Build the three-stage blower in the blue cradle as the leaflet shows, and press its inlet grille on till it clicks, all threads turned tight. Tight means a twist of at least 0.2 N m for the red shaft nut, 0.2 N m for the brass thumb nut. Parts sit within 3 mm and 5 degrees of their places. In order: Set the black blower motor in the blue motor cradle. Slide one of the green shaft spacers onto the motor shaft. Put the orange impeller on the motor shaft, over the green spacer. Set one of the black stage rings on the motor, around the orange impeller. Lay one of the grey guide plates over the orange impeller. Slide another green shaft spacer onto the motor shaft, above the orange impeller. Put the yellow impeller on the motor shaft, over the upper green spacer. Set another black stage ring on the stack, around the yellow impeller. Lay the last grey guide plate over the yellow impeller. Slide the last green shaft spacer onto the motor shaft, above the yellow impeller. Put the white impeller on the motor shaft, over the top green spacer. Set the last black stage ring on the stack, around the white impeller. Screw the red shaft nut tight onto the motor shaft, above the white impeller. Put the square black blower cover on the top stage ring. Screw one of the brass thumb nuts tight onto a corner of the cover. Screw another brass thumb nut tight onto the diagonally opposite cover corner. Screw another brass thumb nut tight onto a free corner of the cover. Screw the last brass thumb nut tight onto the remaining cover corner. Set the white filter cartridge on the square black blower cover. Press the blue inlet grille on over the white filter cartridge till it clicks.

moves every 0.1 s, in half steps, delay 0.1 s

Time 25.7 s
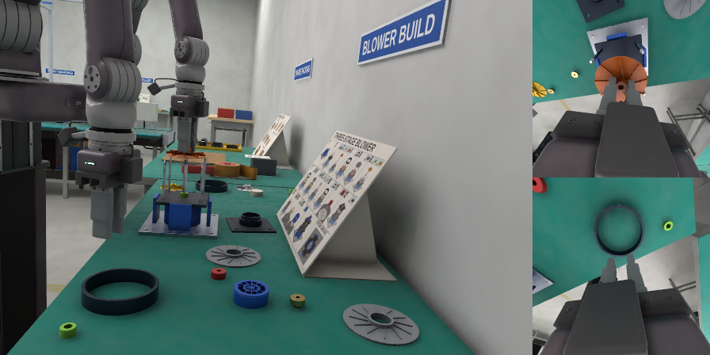C511 R446559401500600500477500403022e430434413 L455537495500600500473500404020e431417514

R534508552 L498526501
R523506535 L498530501
R512502518 L498542501
L498556501
L498564501
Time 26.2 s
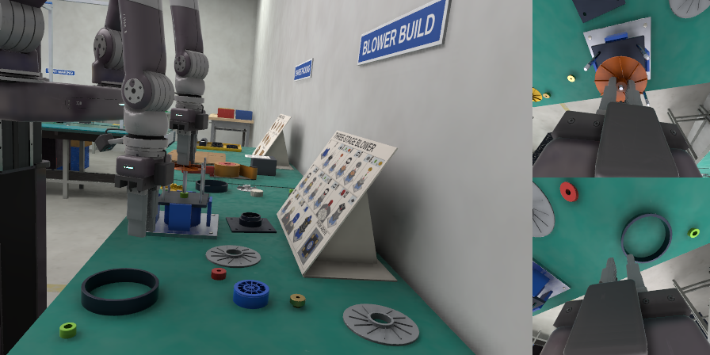C511 R454561412500600500477500403022e436437422 L455546495500600500473500404020e435423510

L498562501
L500546503
L500528503
L498512501
hold
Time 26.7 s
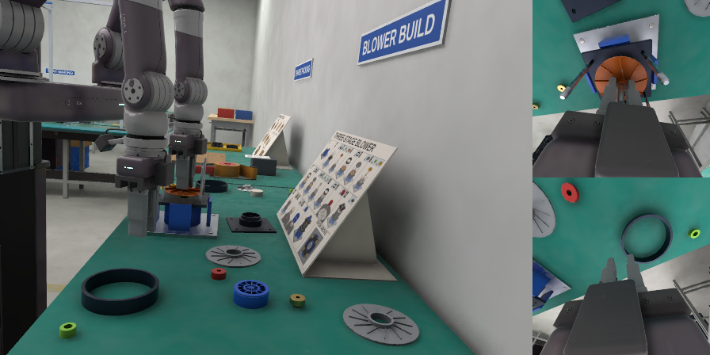C511 R454561412500600500477500403022e436437422 L455560495500600500473500404020e442434505

hold
L498500501500500500514
hold
hold
hold
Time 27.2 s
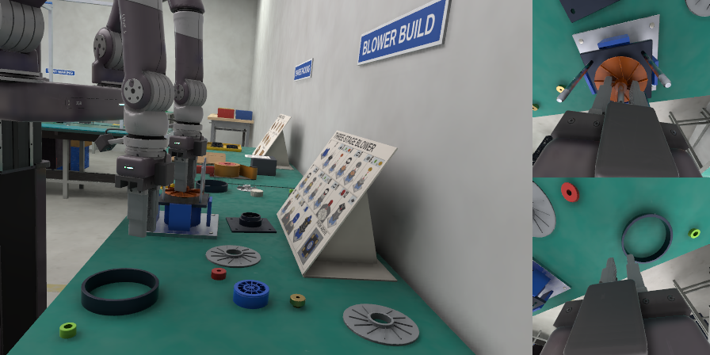C511 R454561412500600500477500403022e436437422 L455560495500600500473500404034e442435505

R498510501 L500484503
R499530498 L498462501
R499548498 L498436501
R499556498 L497412502
R499552498 L501408504
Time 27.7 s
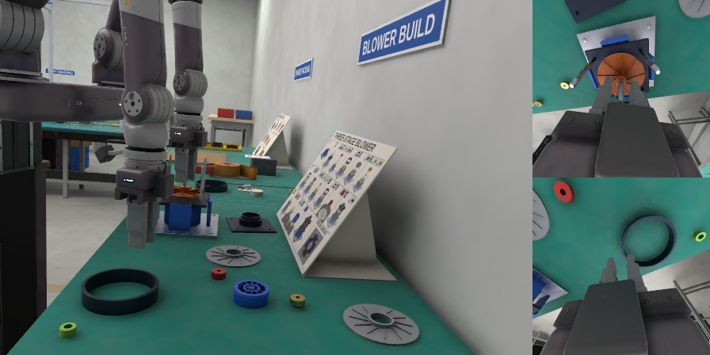C511 R454568412500600500477500403022e438443420 L455553495500600500473500404034e438428508

R496544501 L506416508
R498530501 L522444515501498502522
R498518501 L547474527501496502500
R501508502500500500478 L568498538500494500500
L583512547500492500500
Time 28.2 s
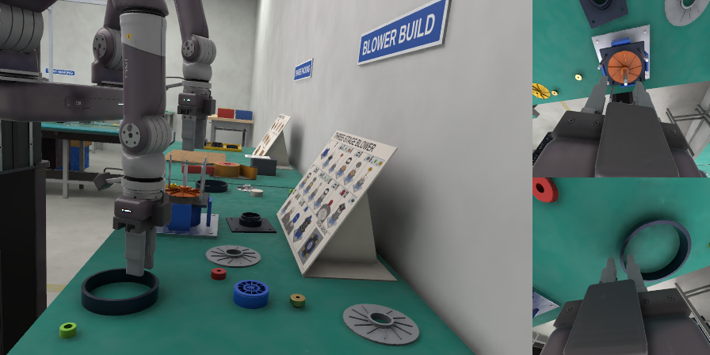C511 R454578412500600500477500403022e442453418 L461535498500600500474500403056e432416516

L589520552502492499500
L591522553502492499500
L589524552502494499500
L589524552502494499500
L591524553500492497500
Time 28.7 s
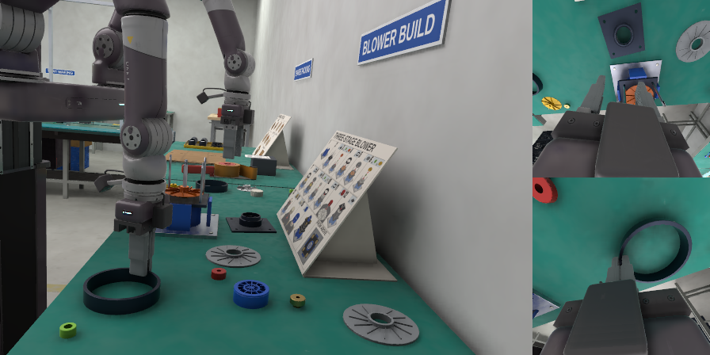C511 R454579412500600500477500403005e442453418 L485540511499600500481499402056e447425523

L589524552500492497500
L588524550500492497500
L588522550500494497500
L579520545503494498500
L559516535503496498500
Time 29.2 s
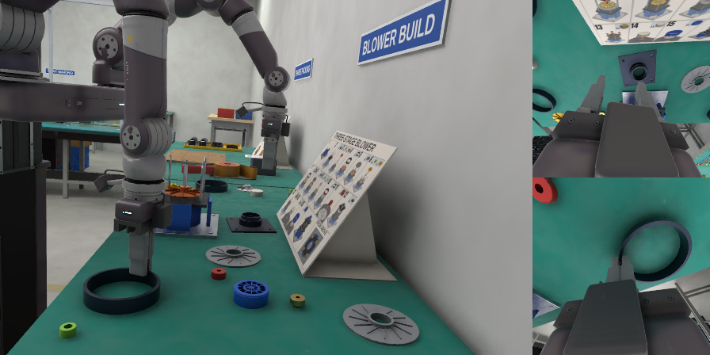C511 R454579412500600500477500403005e442453418 L509547524499600499488499401056e461439531

R497498500 L535510521500496497500
hold
L501498502
hold
hold
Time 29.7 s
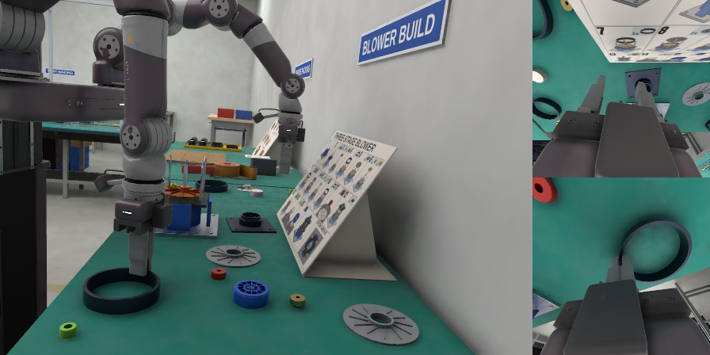C511 R454579412500600500477500403005e442453418 L518549529500600500491500400056e466445534

hold
hold
L499500498
hold
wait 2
R498474507 L491500525500496500500
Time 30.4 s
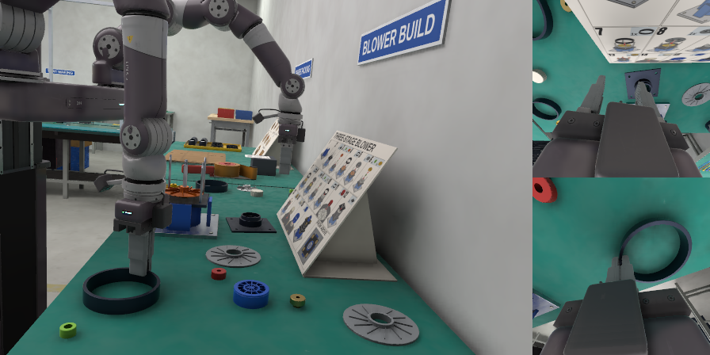C511 R454579412500600500477500403005e442453418 L518550529500600500490500400056e466445534

R498452517 L484504551500488500500
R497442541500496500500 L477508574500482500500
R498440565500492500500 L474510587500480500500
R498442581500492500500 L477508577500482500500
R497444589500492500500 L483506556500488500500
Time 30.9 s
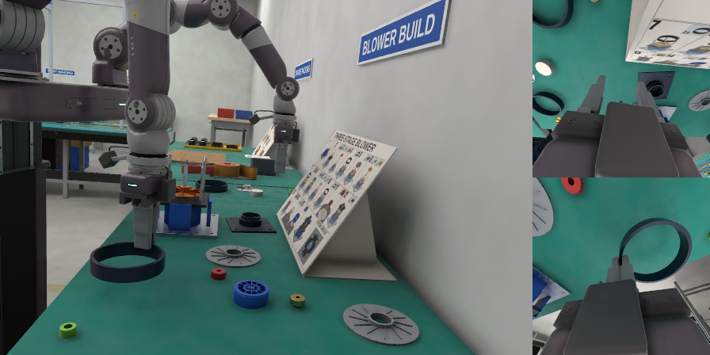C511 R454567420500600500479500402005e440442426 L514552543500600500502500400056e465444542

R497446589501490502500 L492502529502494499500
R497446589501490502500 L496498508
R497446589501492502500
R497446589501492502500
R498448591503490500500
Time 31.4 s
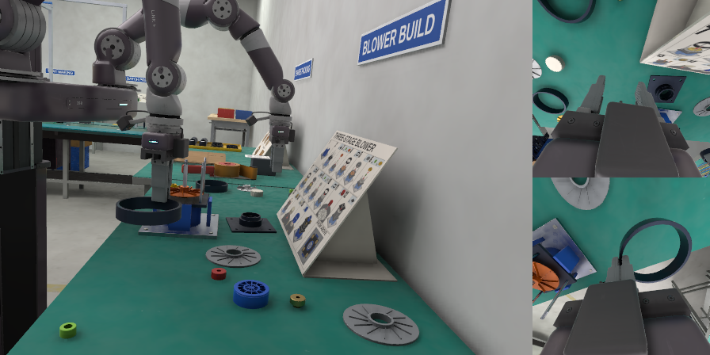C511 R455553444500600499487499401005e435428446 L512552550501600500508500400056e464443546

R498446591503490500500
R498446591501492502500
R496448592501492502500
R498454594503490500500
R500460597503490500500
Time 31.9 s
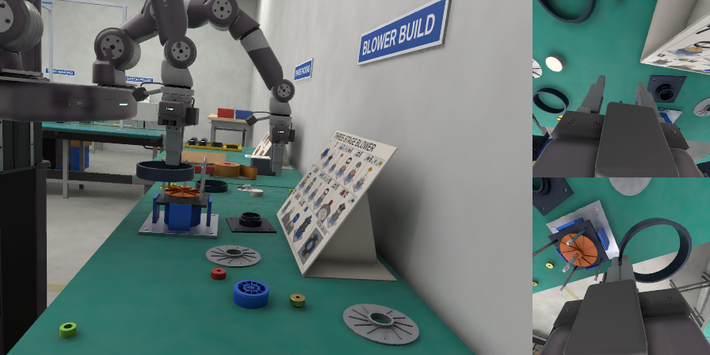C511 R455538469500600499495499400005e425418462 L512552550500600500508500400056e464443546

R500470600501490502500
R497478602500490500500
R497486602502490499500
R499492598503490500500
R498496578503492500500
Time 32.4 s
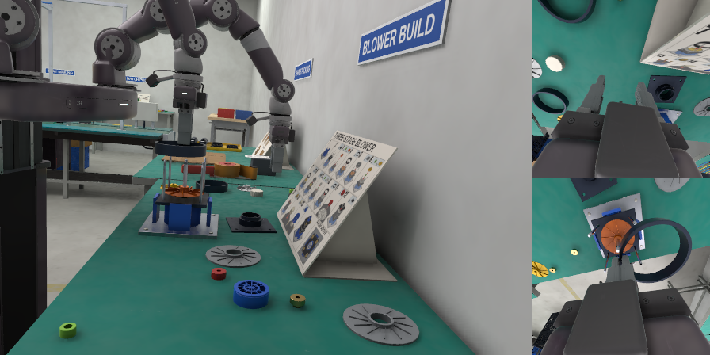C511 R455531496500600499504499400005e419417476 L512553550501600500508500400056e464443546

R498498555503494500500
R498498530
hold
hold
hold
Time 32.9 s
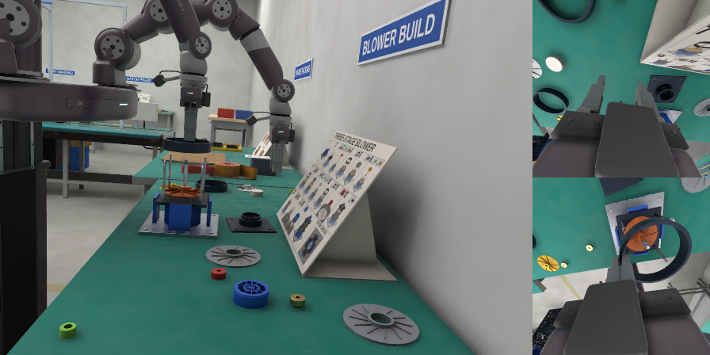C511 R455530509500600500509500400005e419420482 L512552550501600500508500400056e464443546

hold
hold
R498498497
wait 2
R498500497 L496496498
hold
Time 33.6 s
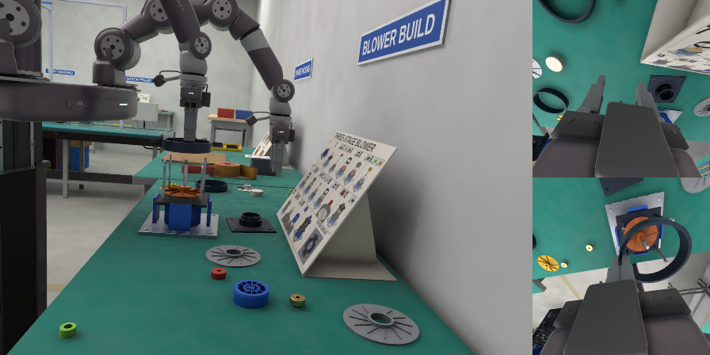C511 R455531509500600500509500400005e419420482 L512552550501600500508500400056e464443546

R498500497
R498512497 L499498498
R496524498
R496528498501500502500
R496526498
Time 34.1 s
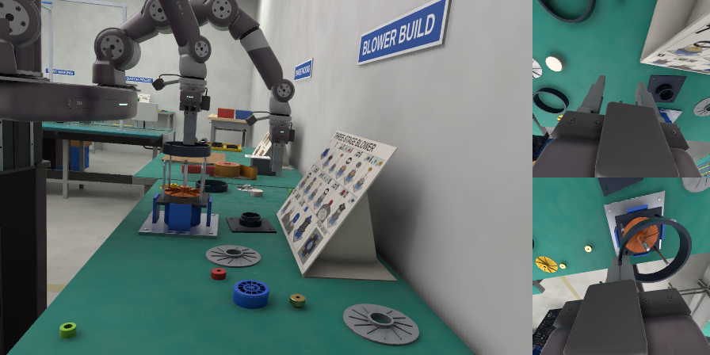C511 R455534508500600500509500400005e420421483 L512552550501600500508500400056e464443546

R498532497
R499540498
R497554500
R497568500
R496570498
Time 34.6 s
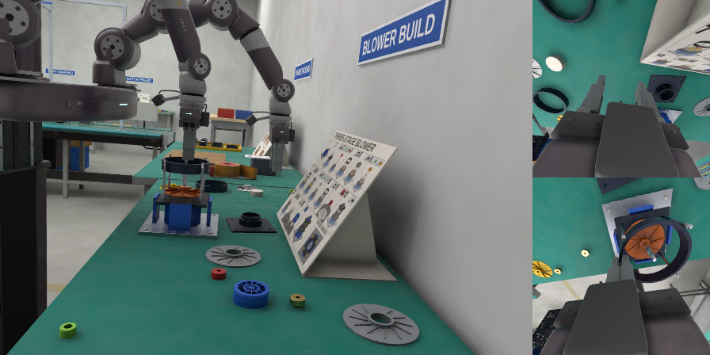C511 R455545508499600500509501400005e425429486 L512552550501600500508500400056e464443546

R498562497
R498544497
R499526498e516520510 Le500504500
R497510500
hold
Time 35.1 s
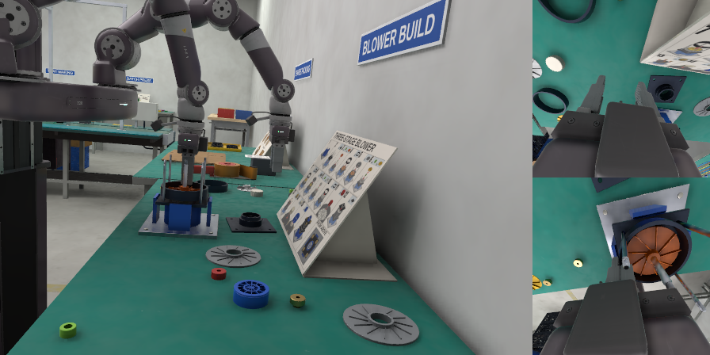C511 R455559508499600501509501400005e430439490 L512552550500600500508500400056e464443546

hold
R498498497
R498500497500500500511
hold
hold
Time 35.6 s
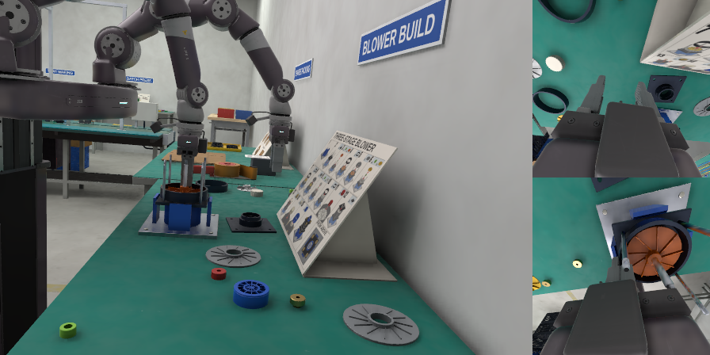C511 R455560508499600501509501400016e431440490 L512552550501600500508500400056e464443546

hold
R497494500
R499472498
R499448498499500498500
R499422498
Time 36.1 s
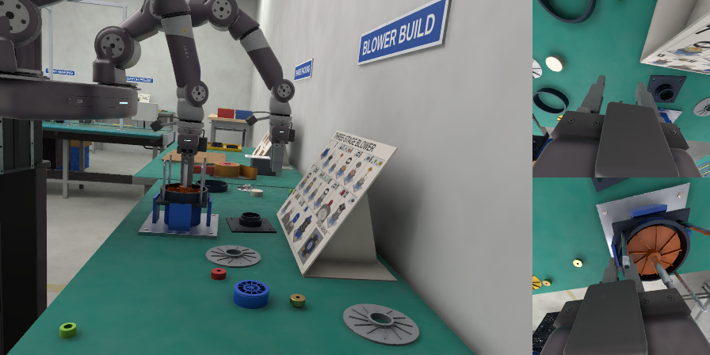C511 R455558508499600501509501400016e430438490 L512552550500600500508500400056e464443546

R498406497 L495498494
R498410491 L493500475
R496426482500502500522 L489504450
R495456458 L483506424500502500500
R494480431498502501500 L478508405
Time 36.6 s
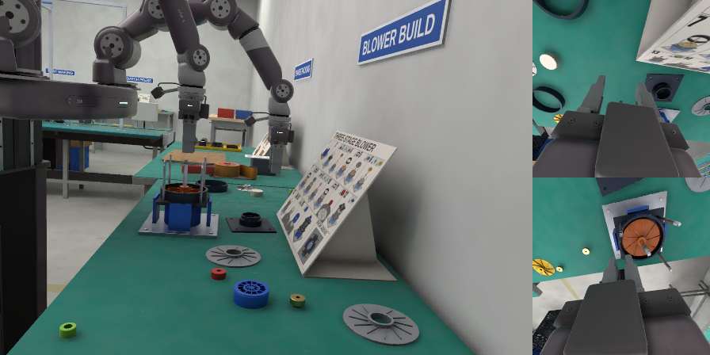C511 R455538507500600501509500400016e422422483 L511553547501600500508500400056e464443543

R492498409498504501500 L478510398500504500500
R489506399 L477512396
R489512396500504500500 L477512396498504501500
R488516395498506501500 L475512397
R490520393 L477512396
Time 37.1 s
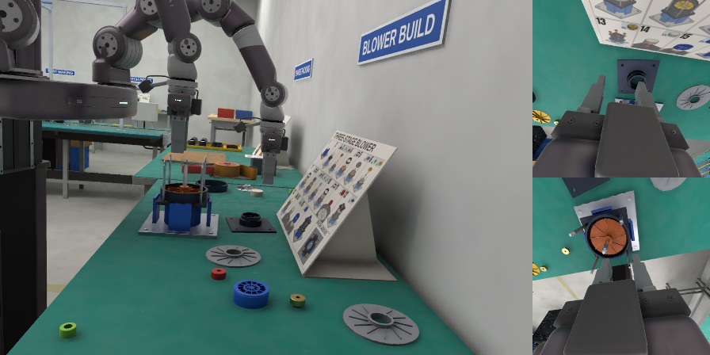C511 R453536484500600501506501400038e422417470 L506556519500600501505501400056e462444527

R489524396497504500500 L477510396499504498500
R489526396499504498500 L478510395
R489526396499504498500 L477512396498504501500
R489526396498506501500 L477510396
R492526397 L477512396497504500500
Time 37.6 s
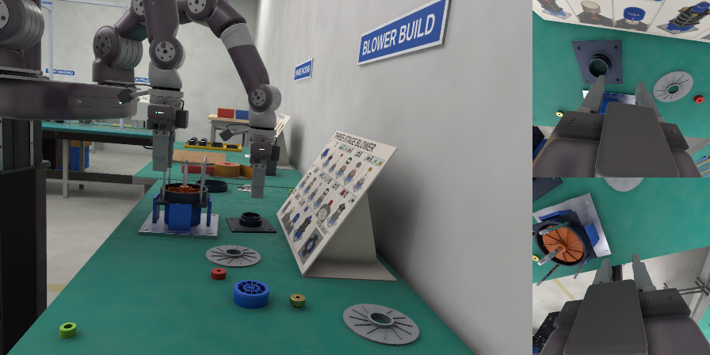C511 R451542456500600501502501400038e427419454 L500560491500600501502501400056e459449510

R492526397497504500500 L478512395
R491526398497504500500 L478512398
R489524396497504500500 L479510399500504500500
R491526398497506500500 L478510405
R492526399 L483508424497502500500
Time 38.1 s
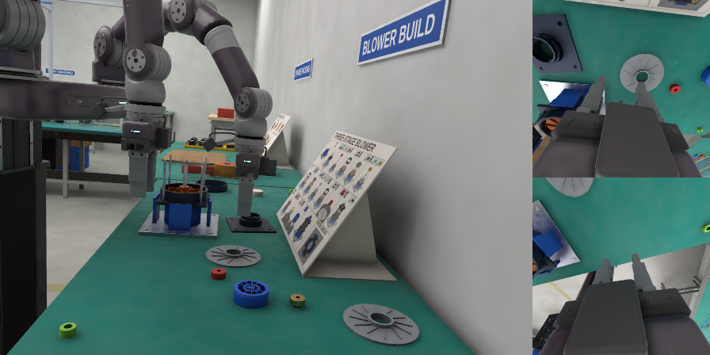C511 R448549428500600501498501400038e430425433 L494563463500600501500501400056e454458494

R492526397497504500500 L488506446
R492524397497504500500 L493502472497502500500
R492524399497506500500
R492524399
R492526399497504500500
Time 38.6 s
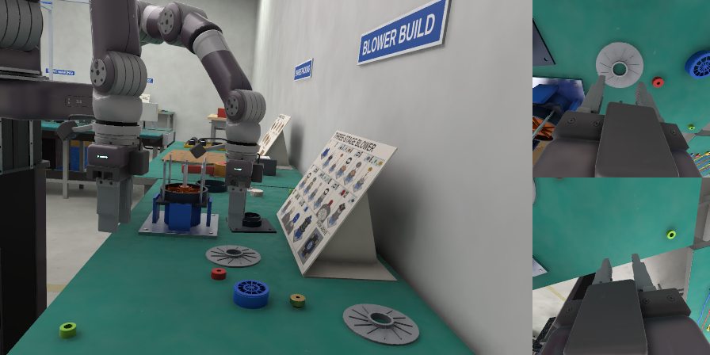C511 R446557400500600501493501400038e428433412 L491565451500600500498500400056e451464488

R492524399497504500500
R493524404497504500500
R493518424497504500500
R495512445
R498506471
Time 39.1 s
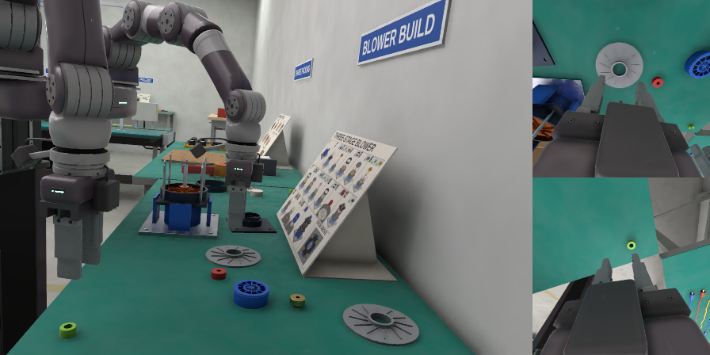C511 R444563375500600501490501401038e423443397 L492565450500600500498500400056e451464488

hold
hold
R497498502
hold
hold
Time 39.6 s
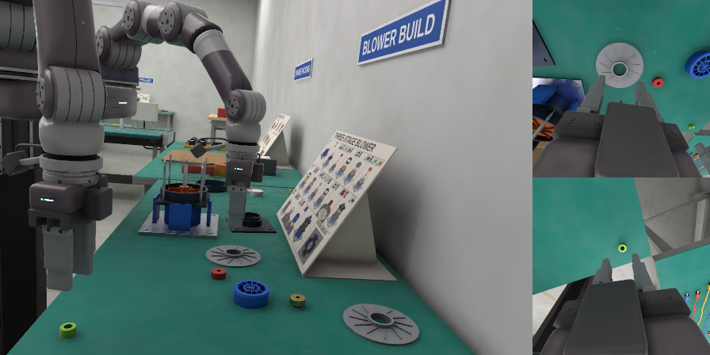C511 R443564371500600500489500401038e423444395 L492565451500600500498500400056e451464488

hold
R498496504 L498498504
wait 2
R500498503
hold
L498510504
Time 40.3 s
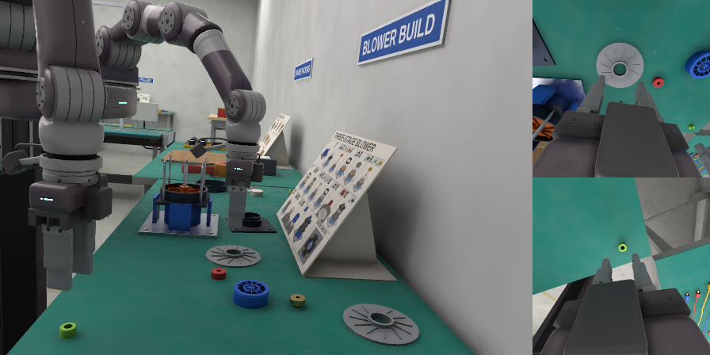C511 R443564371500600500489500401038e423444395 L492565451500600500498500400056e451464488

L498530504
L499548506
L498556507
L497556505
L498546504
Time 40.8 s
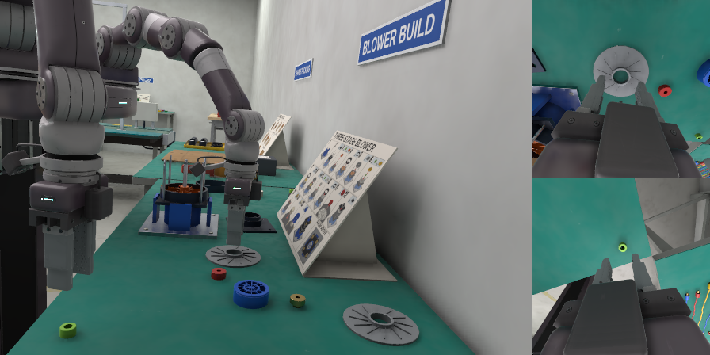C511 R444564371500600500489500401038e423444395 L491576452500600500498500400056e452472488

L498530501
L498516501
L498506501
hold
hold
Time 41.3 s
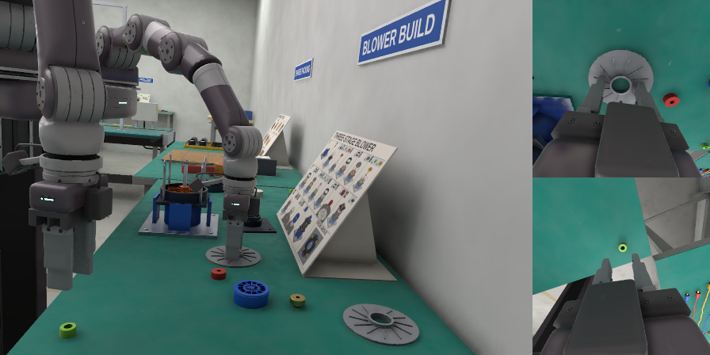C511 R443564371500600500489500401038e423444395 L491582452500600500498500400056e452480488

L500498503500500500460
L500498503500500500460
L498498501500500500460
hold
hold
L498498504500500500461
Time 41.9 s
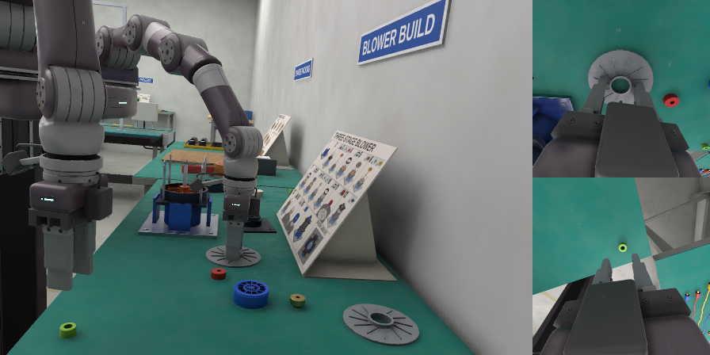C511 R444564371500600500489500401038e423444395 L491582451500600500498500400039e452480488

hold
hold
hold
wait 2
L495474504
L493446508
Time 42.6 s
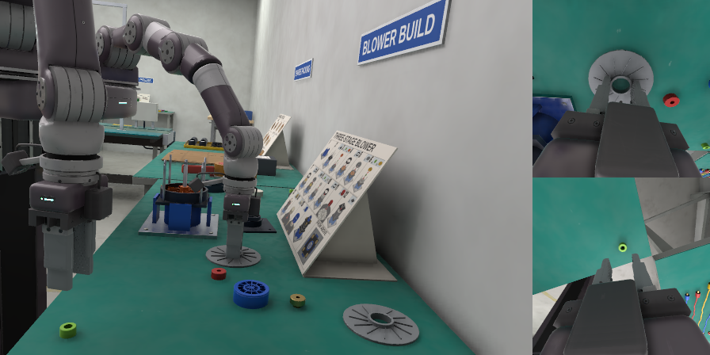C511 R444564371500600500489500401038e423444395 L491582452500600500498500400038e452480488

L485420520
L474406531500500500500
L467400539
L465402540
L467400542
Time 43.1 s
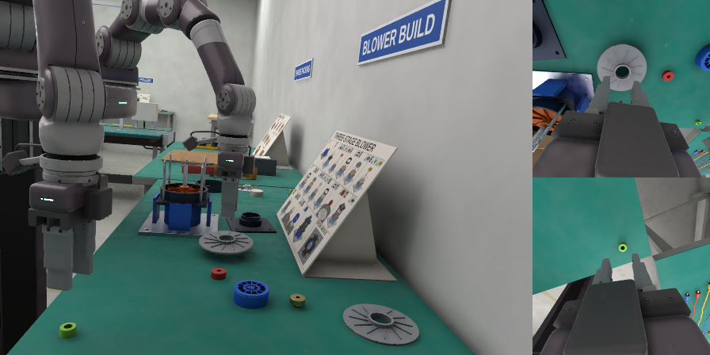C511 R443564371500600500489500401038e423444395 L486560458501600499498499400032e449455491

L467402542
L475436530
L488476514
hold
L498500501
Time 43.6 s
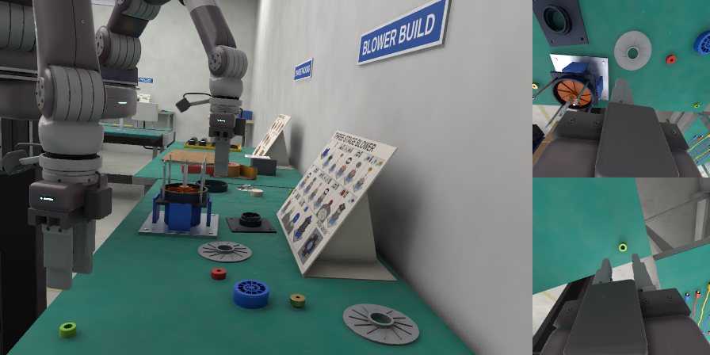C511 R443564371500600500489500401038e423444395 L481544465501600500498500400000e443436497

hold
hold
L497498502500500500540
L500498503500500500540
L500498503500500500540
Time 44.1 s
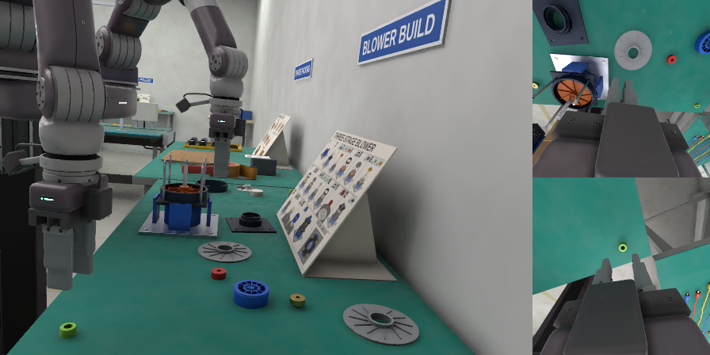C511 R443564371500600500489500401038e423444395 L480544465500600500498500400024e443437497

L498498501500500500517
hold
hold
L498504501
L505524493
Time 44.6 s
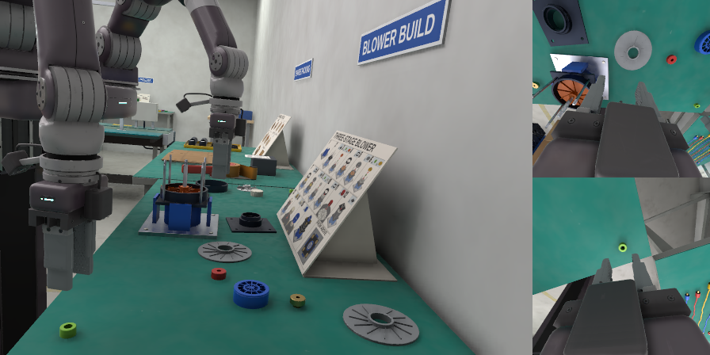C511 R443564371500600500489500401038e423444395 L481544464500600500498500400056e443437497

L513546484
L519568475
L520578471
L517566476
L512546483
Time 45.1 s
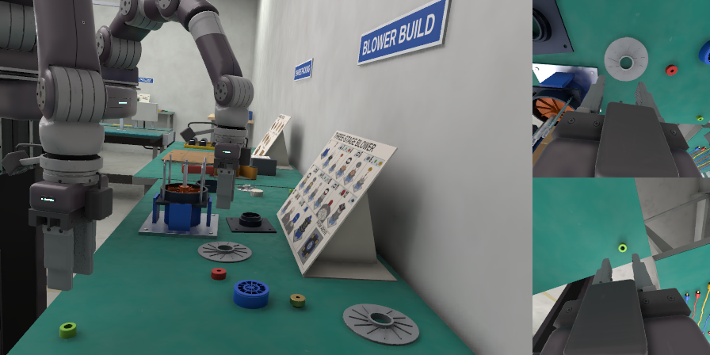C511 R444564371500600500489500401038e423444395 L485560458499600501498501400056e448451492

L507522492
L502506499
hold
hold
L500520503
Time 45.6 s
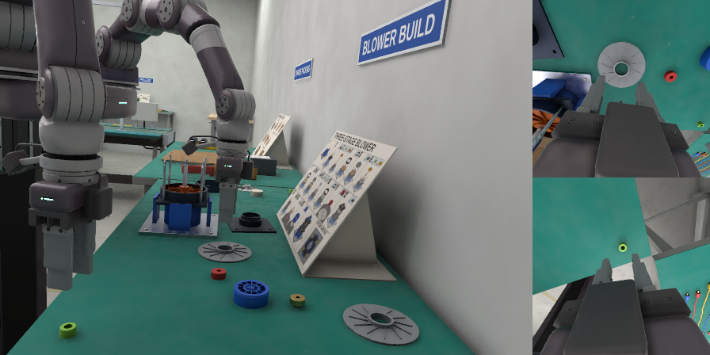C511 R443564371500600500489500401038e423444395 L486565457500600500498500400056e449458490

L500542503
L500556503
L500556500
L498550501
L498540501497500500500
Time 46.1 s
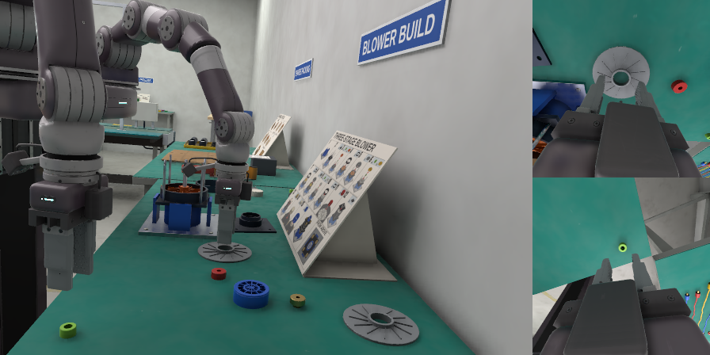C511 R444564371500600500489500401038e423444395 L486577456500600501498501400056e451468489

L497524502
L500510503
L500502503
hold
L497498502500500500460
